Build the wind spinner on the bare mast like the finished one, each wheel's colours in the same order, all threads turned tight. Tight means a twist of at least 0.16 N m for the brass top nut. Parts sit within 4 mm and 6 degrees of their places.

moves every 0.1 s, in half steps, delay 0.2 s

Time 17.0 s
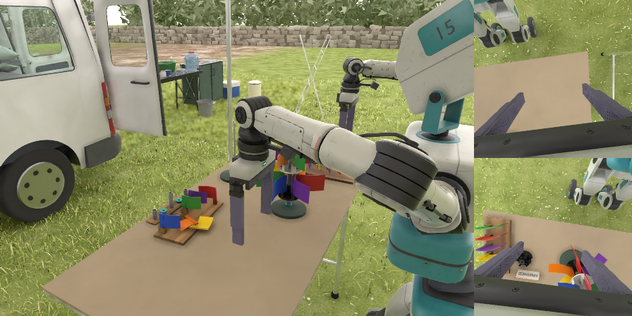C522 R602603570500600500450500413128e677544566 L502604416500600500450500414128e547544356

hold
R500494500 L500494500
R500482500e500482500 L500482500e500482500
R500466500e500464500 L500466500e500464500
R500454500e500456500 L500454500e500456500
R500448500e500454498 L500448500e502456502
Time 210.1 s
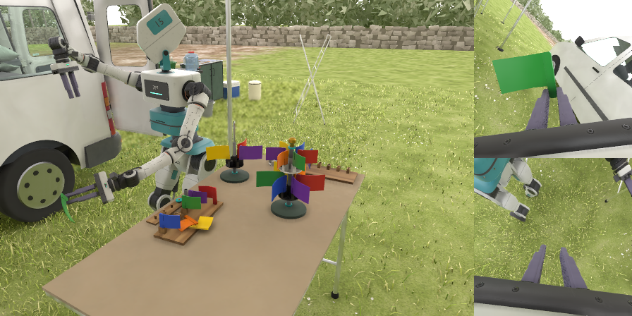C522 R287584690518598493463500407031e285549762 L318662559410515459463424553017e428632640

R500468500e498464502 L500468502e494462504
R500474500e496468504 L500474500e490464505
R500482500e498476504 L500482500e494474502
R500488500e500486502 L498488500e500486500
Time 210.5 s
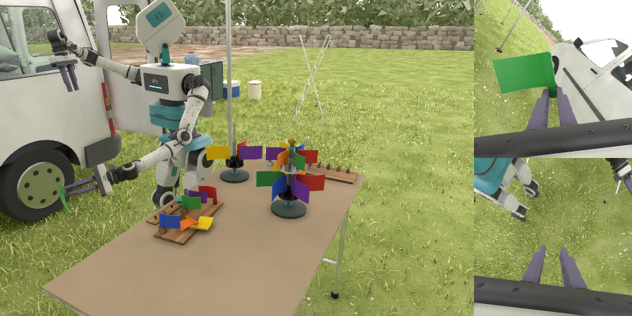C522 R287577690518598493463500407031e285543762 L318655560410515459463424553017e428626641

L500494500e502496500
hold
hold
L500472498
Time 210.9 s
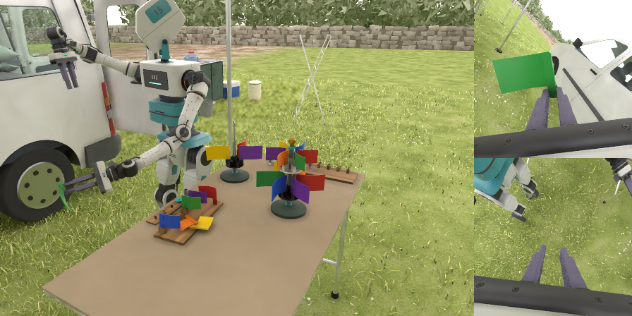C522 R287574690518598493463500407031e285540762 L318652560410515459463424553017e427622641

L500444498
L500418500500502500500
L500400502498506502500
L502394502498510502500
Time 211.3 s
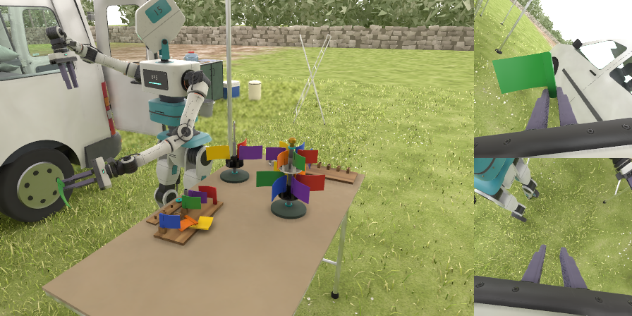C522 R287574690518598493463500407031e285540762 L318644559410515459463424553017e434619636

L502394500498514502500
L502394500498514502500
L502392502498514502500
L502392502498514502500
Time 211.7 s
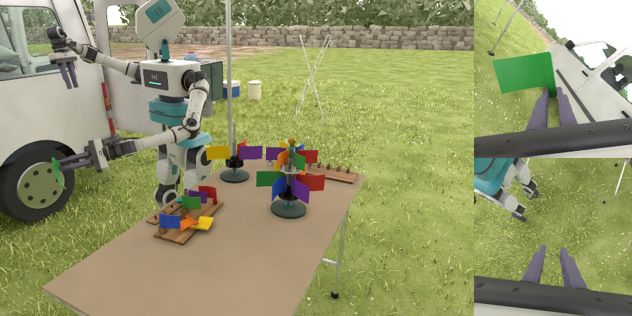C522 R287574690518598493463500407031e285540762 L318621559407513466468424557017e443605625

L500392502498514502500
L500392500498510502500
L502394498
L500394500500498500500
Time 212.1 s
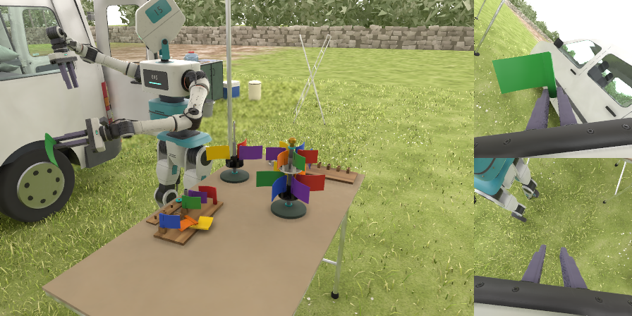C522 R287574690518598493463500407031e285540762 L319597560404511475475425561017e444592620

L498394500500492498500
L496400500502486498500
L496406500504482498500
L498420500504480498500
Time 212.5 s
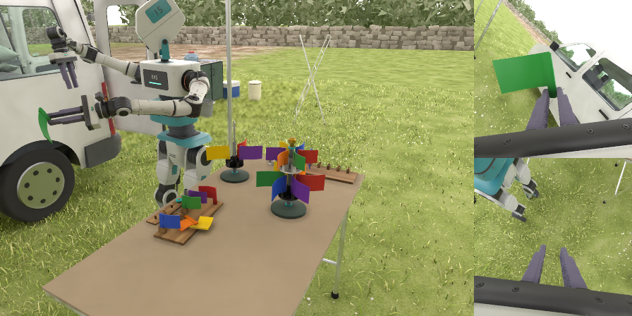C522 R287574690518598493463500407031e285540762 L318573560405512472473425560017e447574616

L500438498504482498500e501402510
L500464498504488498500
hold
L500500498
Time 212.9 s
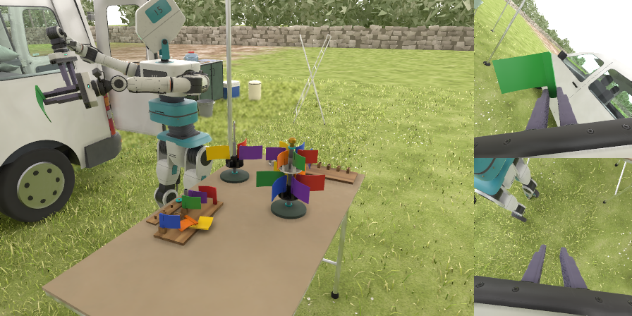C522 R287574690518598493463500407031e285540762 L318557560410514460464424554017e447554618

hold
hold
B500500504
B500500514
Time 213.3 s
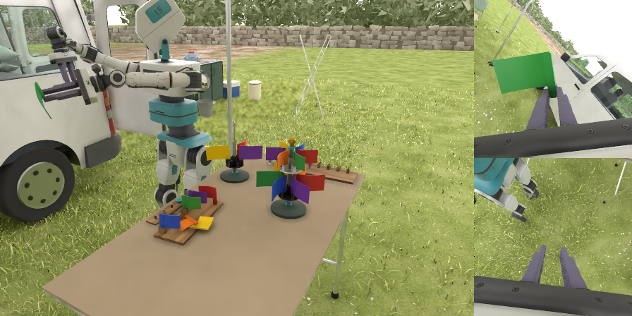C522 R287574690518598493463500407031e285540762 L318557559410515459463424553017e447554618

B500500526
L504500498 B500500538
R502498498 B500500548
L504500500 B500500556
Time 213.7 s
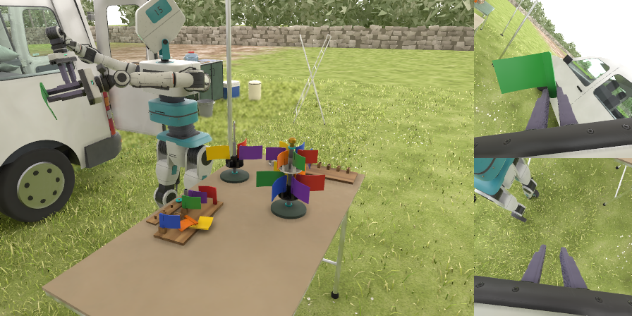C522 R289574685519598493467500406031e284540757 L326557556412515455460424552017e452554619

R502500498 B500500563
B500500569
B500500573
L502500500 B500500575
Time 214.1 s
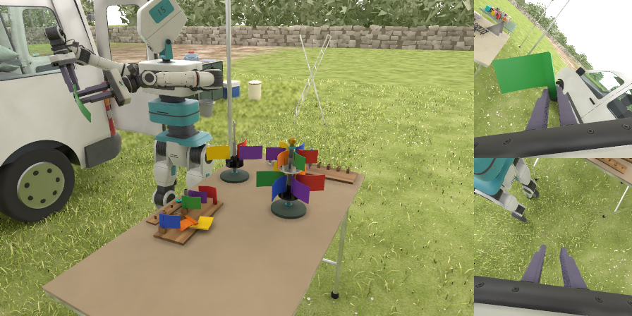C522 R303574662520598497486500401031e284540728 L364557543423515439451424543017e479554632

B500500575
B500500574
B500500570
B500500565
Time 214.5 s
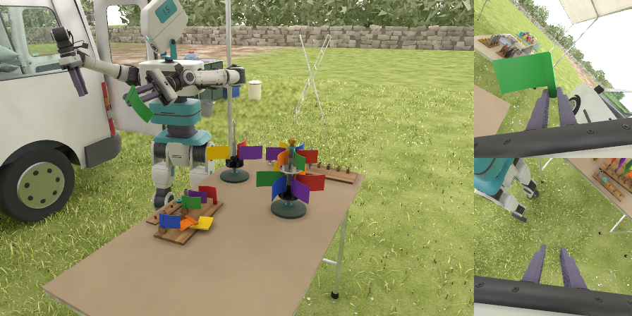C522 R325574639520598502510500400031e291539699 L412557537439515422443424530017e503555651

L498498500 B500500558
B500500549
B500500539
L496500498 B500500529
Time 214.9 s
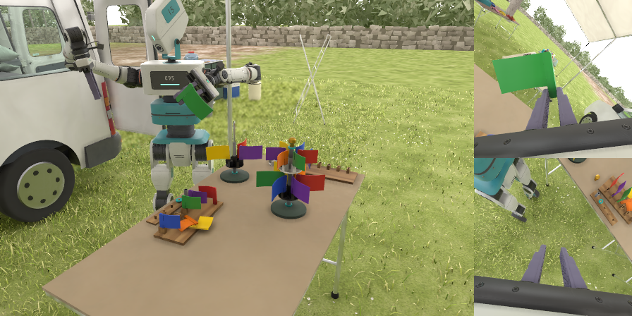C522 R344574626519598506527500404031e298539682 L448557541453515413438424520017e515555666

R498500502 B500500518
R496500502 B500500508
L496500500 B503500507
B509500516
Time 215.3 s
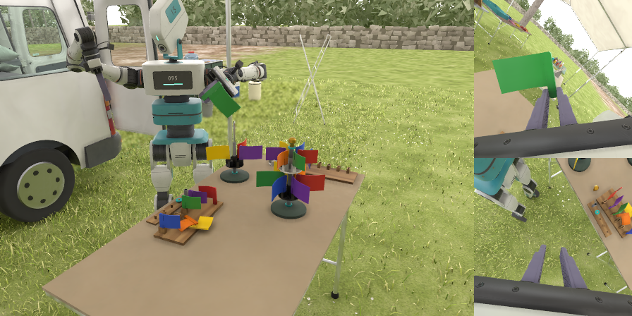C522 R356574620518598507536500407031e305540672 L467557546462515409437424514017e522554676

B515500529
R504502496 L506504496 B520501541
R504500498 L506502500 B525502551
B529502559
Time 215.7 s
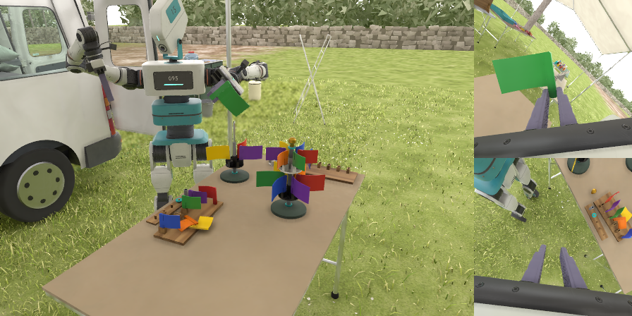C522 R363574612518598508542500409031e311540657 L479557545468515406436424509017e527554679

B532502566
R502502498 L502500500 B534502571
B535502574
B536502575
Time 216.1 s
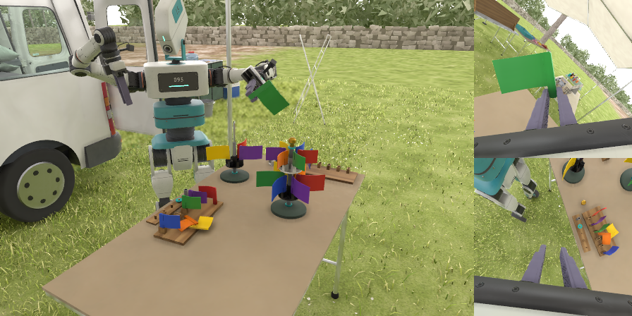C522 R391574592516598512559500419031e333540625 L518557549487515402435424497017e540554691

B536503575
B535503572
B533502568
B530501562
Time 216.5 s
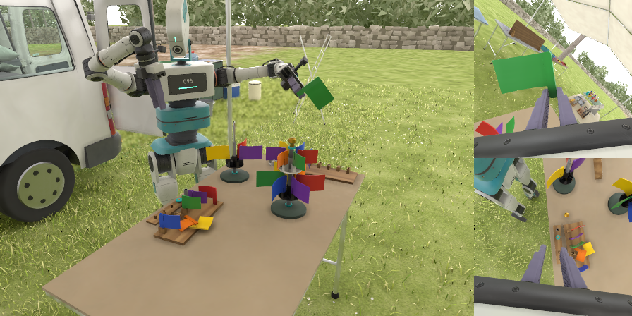C522 R424574578513598515574500433031e356540601 L557557561507515401437424484017e549555702

B526501554
B521501544
L498498498 B516501534
R496498500 B511501523
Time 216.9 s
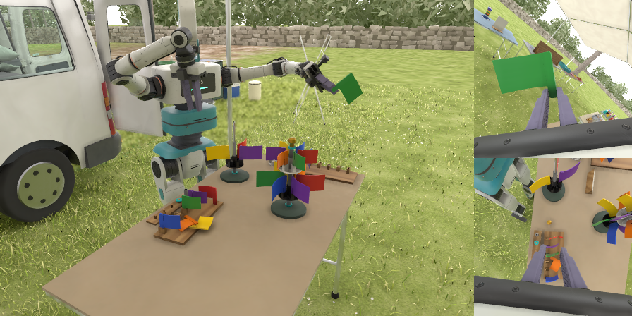C522 R461574570510598517586500450031e392540577 L595557581527515405442424471017e557555719

B506500512
L498498498
R496500500
hold
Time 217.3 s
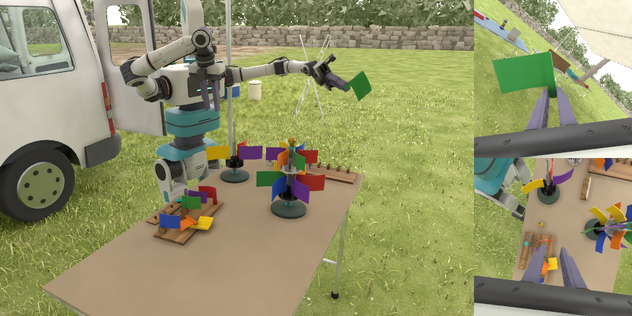C522 R472574569509598518589500455031e399540573 L605557589533515407444424468017e558555722

hold
L500502500
hold
hold
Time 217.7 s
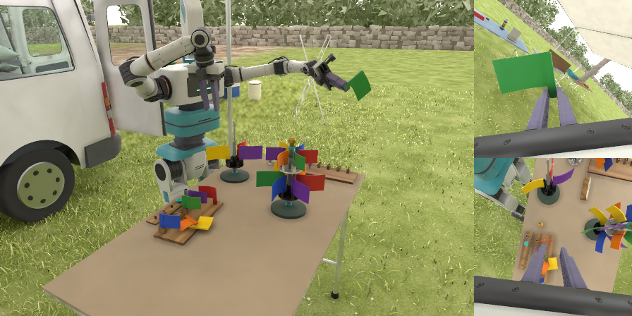C522 R471574569509598518589500455031e399540573 L604557588533515407444424468017e558554722

R500500500500500500489 L498500502
L486506507502508498500
L471510514504516494500
L455514521505524492500
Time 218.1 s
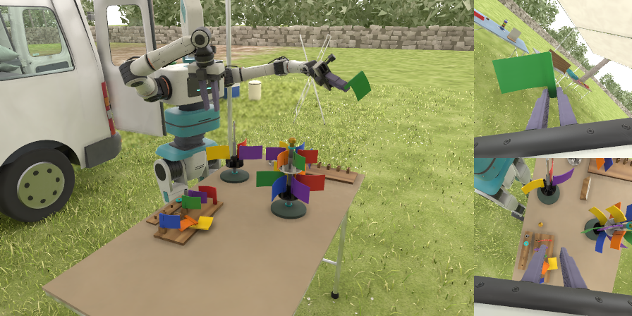C522 R471574569509598518589500455031e399540573 L603557588532515407443424468017e558555723

L444518526507532489500
L440520528509536487500
L438520528507536487500
L438520530507534489500
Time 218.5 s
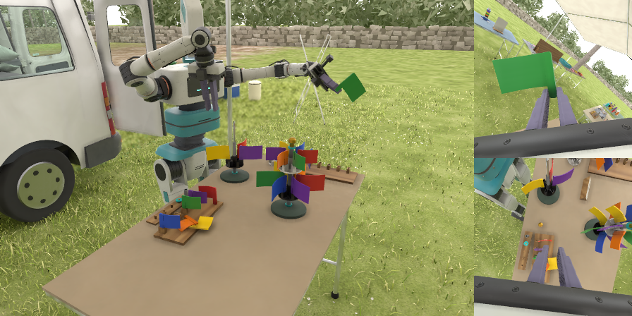C522 R471574569509598518589500455020e399540573 L593561593515518403433430477017e559564729

L438520530507534487500
L440518532507536487500
L440520532507536489500
L440522532505534490500
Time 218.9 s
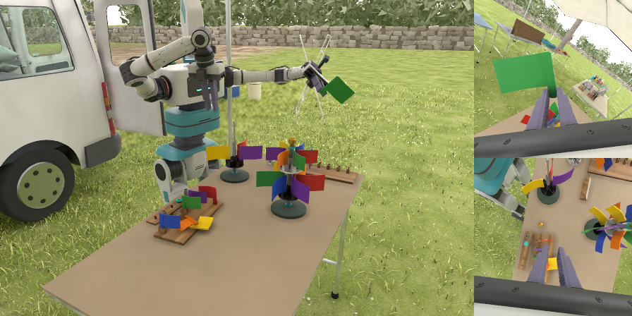C522 R471574569509598518589500455020e399540573 L579565600491524403423437492017e559570733

L440522532505534490500
L440520534503536490500
L440520534503536492500
L440522534503536492500
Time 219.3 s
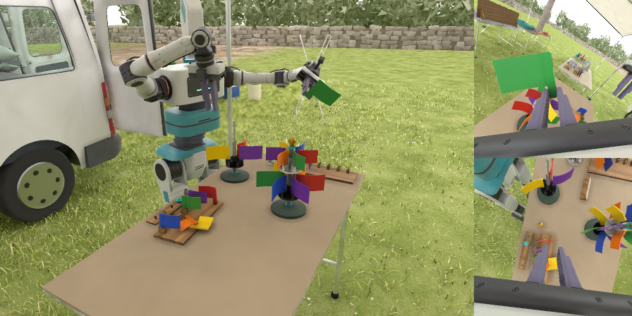C522 R471574569509598518589500455020e399540573 L566570608468529410418444511017e559573734

L438522536501536492500
L438520536502536494500
L438520536502536494500
L440520536500536494500
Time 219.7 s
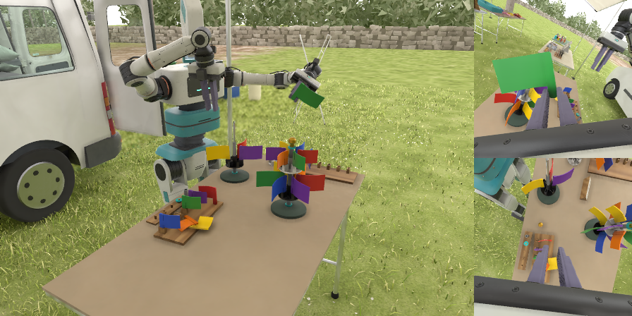C522 R471574569509598518589500455020e399540573 L552575616447533422421449533017e559575733

L440520538498536494500e500502494
L442520538498536496500e499504490
R500500504 L443518540498536496500
R504496526502500496500e486488505 L442520538498536496500
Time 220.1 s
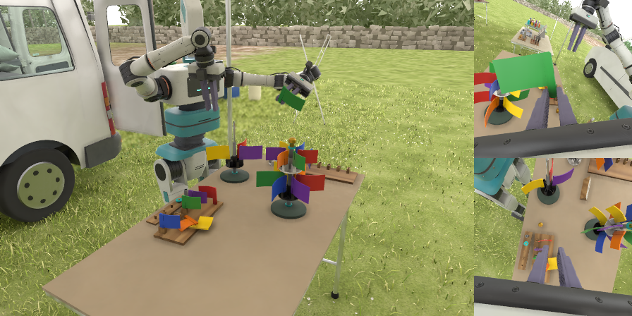C522 R471574569509598518589500455020e399540573 L539579624429535439430453554017e559577731

R508492552505500492500e476486506 L442520538496536498500
R509486578507500487500e474494502 L443518540496536498500
R513484597509500485500e474502500 L445518540494536498500
R513484605511500485500e478500502 L445518540494536500500
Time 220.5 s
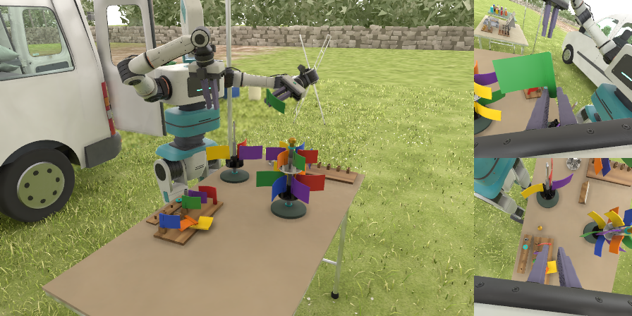C522 R472573577513597520589497455020e395538574 L526583633416536460447456572017e559579728

R513484605511500485500e482496503 L447516540494536502500
R515482605511500483500e486498501 L447518540494536502500
R515484607513498483500e494504498 L447518540494536500500
R515486607513498485500 L448518538494534502500
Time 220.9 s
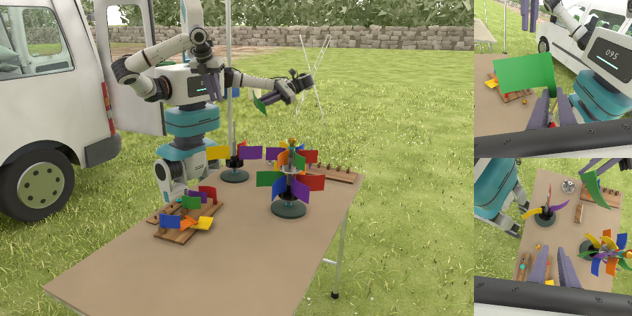C522 R475570600524593526588490454020e391537574 L514587642407534483469459586017e558583723

R517488605511500485500 L450518537494534502500
R519490607511500483500 L451516539492536503500
R519494607511500485500 L452516537492534503500
R523504603511500485500 L460514531494528502500
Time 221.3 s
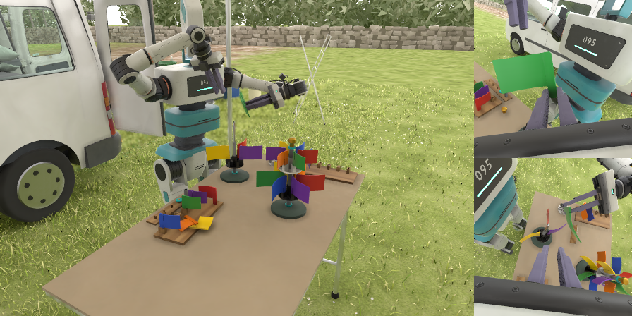C522 R479567623535588533587483454020e391536575 L502591650406532507494464593017e556587718

R527514596509498487500e524484506 L473510522496520502500
R527524570507498491500 L487506511
R525530540 L496502504500502500500
R515520517
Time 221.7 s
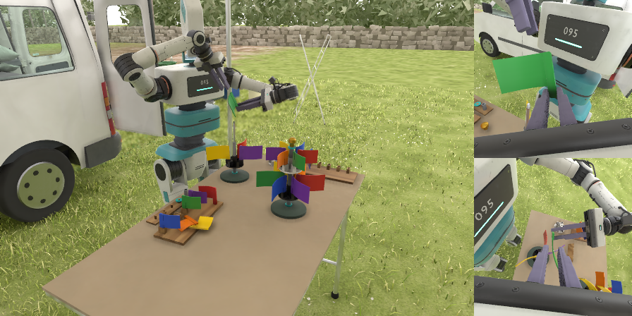C522 R484569645543582539585478453020e397533576 L495594656408531523513467594017e555589714

hold
R500500500
hold
R500502500
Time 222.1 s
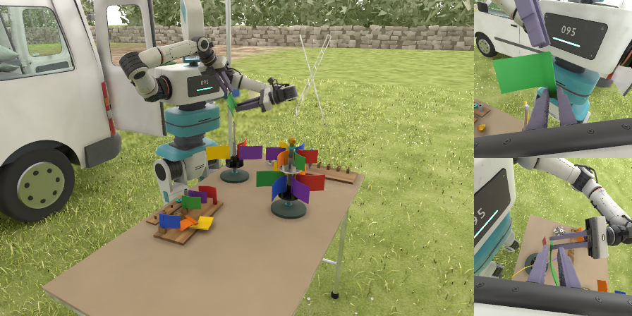C522 R486572649543581540585478453020e399533576 L495594657408531523513467594017e555589714

R504514506500498498500
R507526514500496498500
R511530515
R513526513
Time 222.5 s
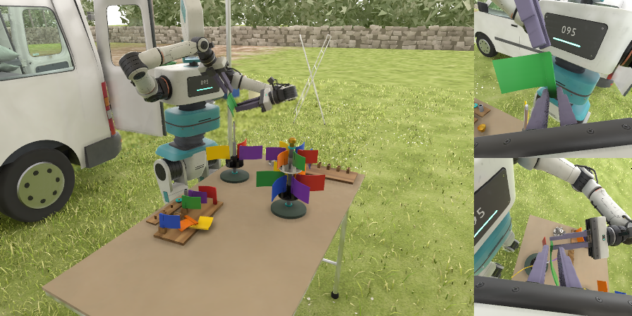C522 R487574649544580540585477453020e400534576 L495594657408531523513467594017e555589714

R509516507
R502506502
hold
hold
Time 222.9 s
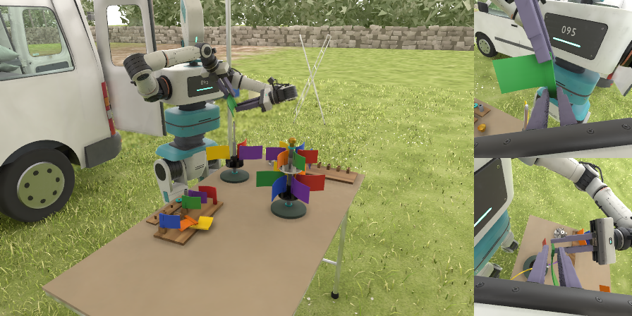C522 R489579652543580541586477454020e403535576 L495594657408531523513467594017e555589714

R500500500500500500480
hold
hold
hold
hold
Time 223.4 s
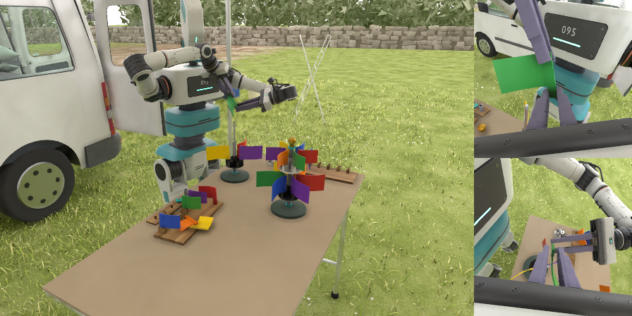C522 R489579652543580541586477454006e403535576 L495594657408531523513467594017e555589714

hold
L500500500500500500515
hold
hold
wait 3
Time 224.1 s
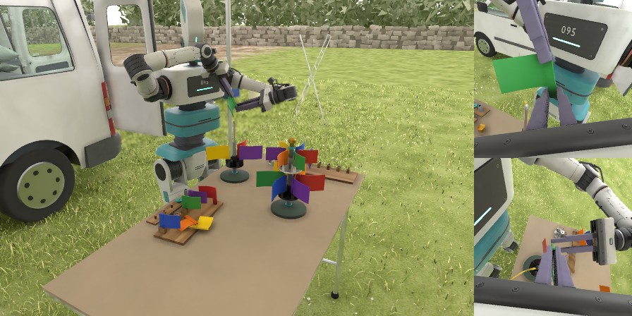C522 R489579652543580541586477454005e403535576 L495594657408531524513467594026e555589714

hold
hold
L516494495
L533488490
L549484487
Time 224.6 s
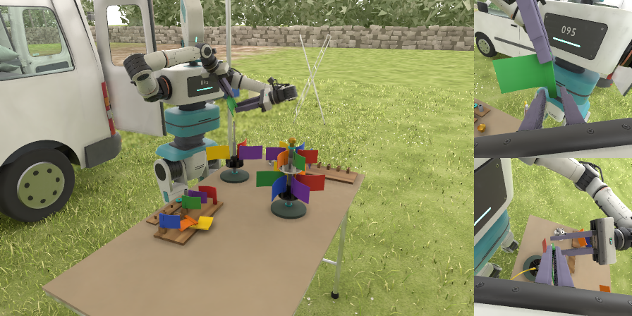C522 R489579652543580541586477454005e403535576 L495594657408531524513467594032e555589714

L555482486
L549482489e501476480
L536486492e505462488
L518494495e504472496
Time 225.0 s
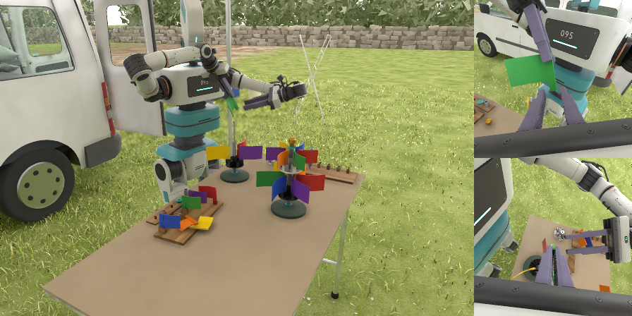C522 R489579652544580541586477454005e403535576 L507590653408531523513467594032e555585710

hold
L500502500
hold
R500500500500502500500 L502502502
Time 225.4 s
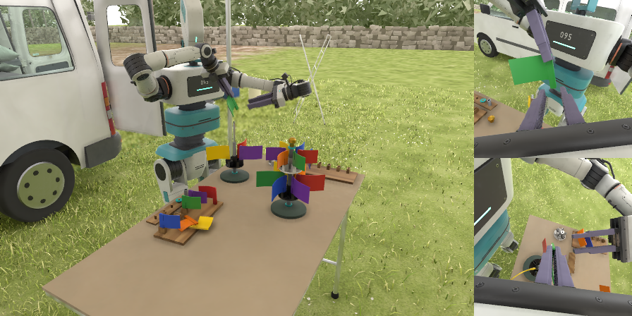C522 R489579652543580541586477454005e403534576 L509589653408531524513467594032e556581709

R500506500500508502500 L511512513495502492500e505492514
R500512502502516504500 L520522527493502484500e510484529
R502516504502526506500 L529532542490504477500e513476545
R502520502503532508500 L538542552488506471500e514474551
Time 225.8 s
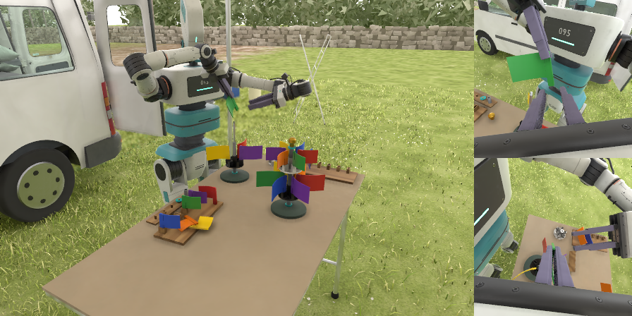C522 R489580652545581538583479448005e403533577 L512592656410537523512469594032e557579712

R502524502503534510500e501466520 L542546553486506469500e512470559
R500526502503534510500e504462524 L542548553486506469500e508472564
R500524502505534508500e506462526 L544546553486506469500e505470566
R500524502505536508500e510464527 L544544553486506469500e501474568
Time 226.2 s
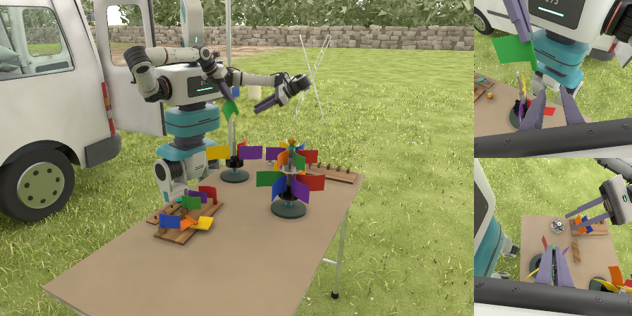C522 R489586652548583528568485429005e403526581 L520602667422559522510476597032e559573725

R500526502503536510500e516464531 L544544553486506469500e497484568
R500526502503536510500e518464533 L544546553486506469500
R500524502505536510500e518464535 L544544551486506469500
R498524502505536508500 L544542551488506469500
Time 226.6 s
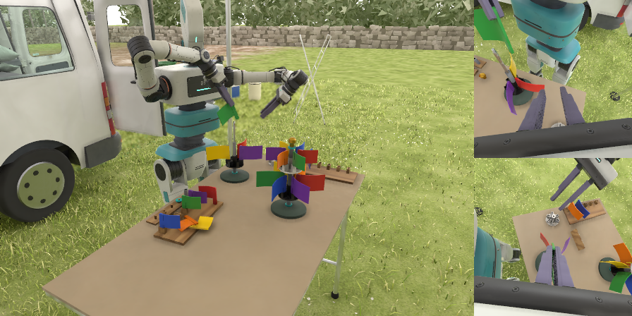C522 R489591653548586517547491412005e406518588 L530612679439578517509486599032e559570741

R498526502505536508500 L546542551488506467500
R498526502505536510500 L546542553486506469500
R498524502503534510500 L546542551486504469500
R498524502503534508500 L543540549488504471500
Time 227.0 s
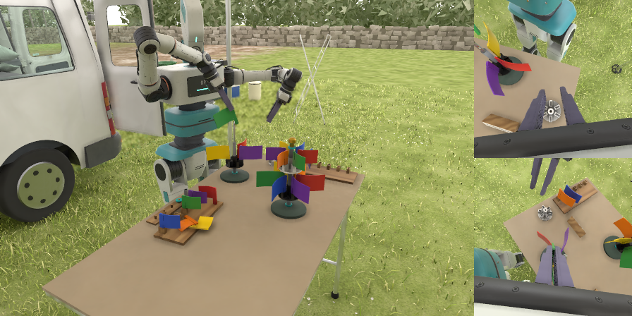C522 R489597653546589507521497402005e411511596 L540621691461591510511494599032e555570757

R498526502505536508500 L535530540490504477500
R498526502505536508500 L524520528493504482500
R498524502505536508500 L513512513497502490500
R498526504505536508500
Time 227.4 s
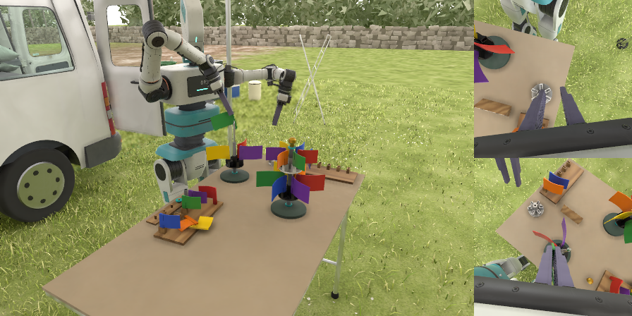C522 R489603654541591498494500400005e418506605 L548628700479598503513500599032e548570771

R498526504505536508500e527486546 L500500500500500500500
R496524504505536508500
R496524504505536508500
R498526504505534508500
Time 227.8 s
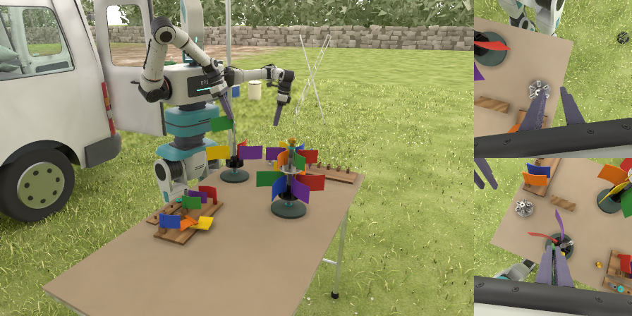C522 R488608654534594491470502405005e422504612 L549629700480598503513500599032e548570771

R496526504502534506500
R496526504502536506500
R496526504504536506500
R496526504504536506500
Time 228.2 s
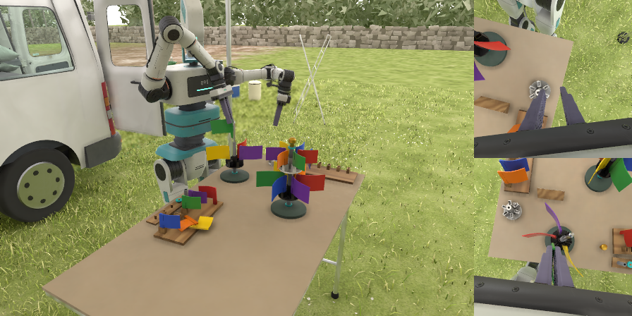C522 R488614656525596485442502419005e430503623 L549629700480598503514500599032e548570771

R498528502504536506500
R498528502504536506500
R498530502504534506500
R500534498504534506500
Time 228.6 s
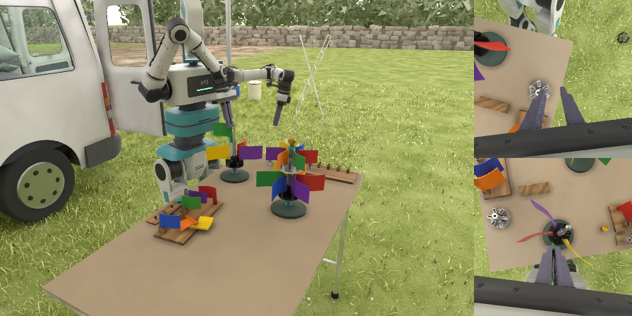C522 R487620656517597482424502435005e435504627 L549629700480598503513500599032e548570771

R503540492504536506500
R505546484504534506500e539532487
R508546475504522504500e538538469
R510542471502510502500e530536464
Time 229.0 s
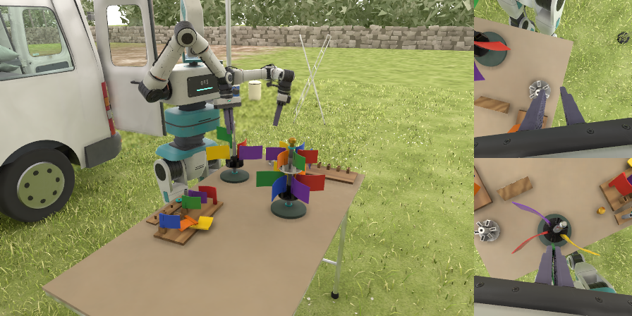C522 R487629655506598482408499462005e444510630 L549629700480598503513500599032e548570771

R507524481500504500500e516524475
R502506494e503508492
hold
R500498500
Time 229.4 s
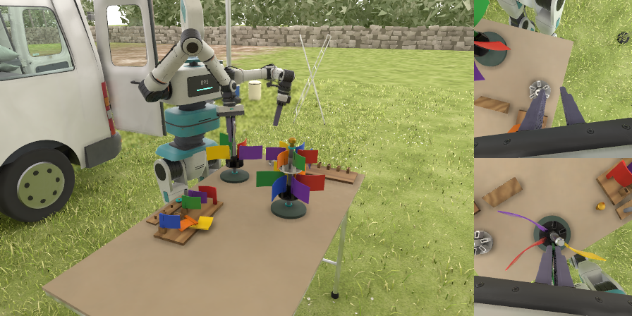C522 R489635650505598483406499466005e448515624 L549629700480598503513500599032e548570772

hold
hold
Re503508486
Re508524463
Re510538447
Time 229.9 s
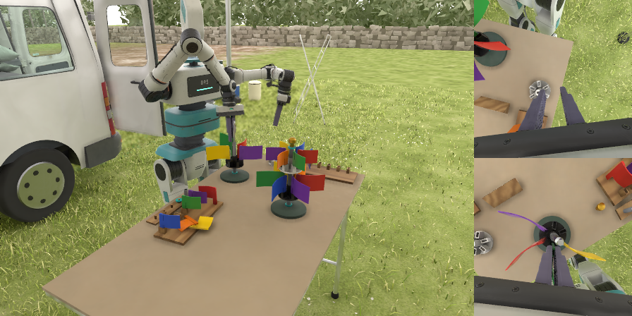C522 R489635650505598483406499466005e449516623 L549629700480598503513500599032e548570772

Re510546445
Re510550447
Re511554449
Re511556453
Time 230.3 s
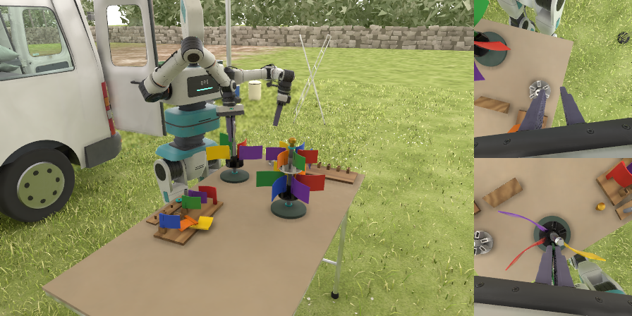C522 R489635650505598483406499466005e451526611 L549629700480598503513500599032e548570772

R500502500e509554461
R502506502e507532481
R502510502e506516496
R500510502e506514496
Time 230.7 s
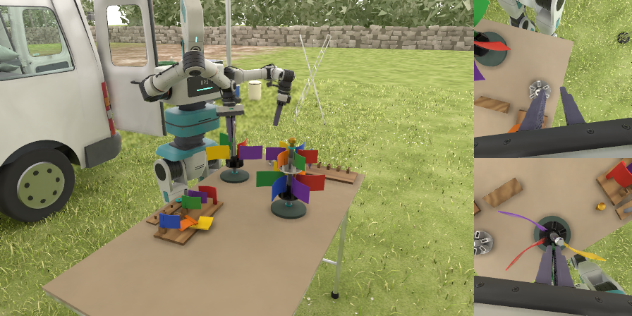C522 R489636651505598483406499466005e453536603 L549629700480598503513500599032e548570772

R500510500e506516494
R500512500
R500512500
R500510500
